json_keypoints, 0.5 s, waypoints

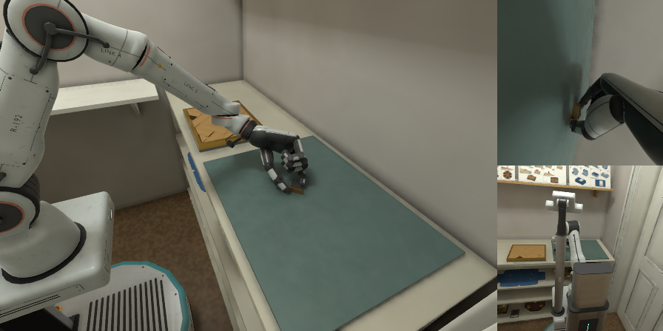R 715 -76 867, -1 -82 -57, 100 -1 0, 16, tips 22 41 177, 22 94 178, 9 62 105, -14 57 94, -30 55 85. Base. Camera 398 -493 1326, 31 73 -61, 92 -39 0
{"arm": {"points": [715.5, 23.3, 934.8, 696.8, -75.5, 866.9, 732.8, -75.8, 867.0], "thumb": [21.6, 40.7, 176.7], "index": [22.1, 93.9, 177.8], "middle": [8.8, 62.1, 105.2], "ring": [-13.7, 57.3, 93.8], "little": [-29.8, 55.4, 84.5]}, "base": [0.0, 0.0, 0.000]}

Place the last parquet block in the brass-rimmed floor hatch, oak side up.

{"arm": {"points": [715.4, 22.8, 935.1, 704.7, -76.0, 867.0, 724.7, -76.1, 867.0], "thumb": [21.7, 48.9, 175.0], "index": [22.1, 87.6, 176.2], "middle": [8.8, 61.6, 101.2], "ring": [-14.2, 57.3, 90.3], "little": [-29.3, 55.4, 81.5]}, "base": [0.1, -0.1, 0.000]}
